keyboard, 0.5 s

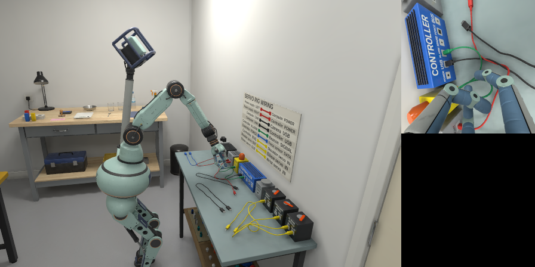R 182 709 1483, 46 83 -33, -69 56 45, 31, tips 0 28 102, 19 11 147, -18 11 147. Base. Camera 795, 1 32 95, 100 -3 0

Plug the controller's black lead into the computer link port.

> d20 f22 s83 e11 l2 x1
